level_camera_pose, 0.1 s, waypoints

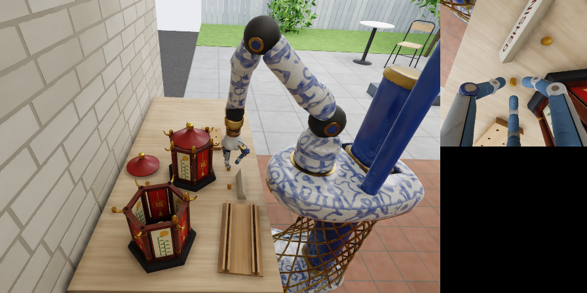R 79 703 833, 2 100 0, -100 2 -9, 34, tips 0 -25 147, 22 13 146, -22 13 147. Base. Camera 765, 3 60 80, 100 -4 0
R520676458502600500400502491034t500500500i500500500m500500500 B500500500

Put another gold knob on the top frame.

R518678462501600501400501491034 B501500500
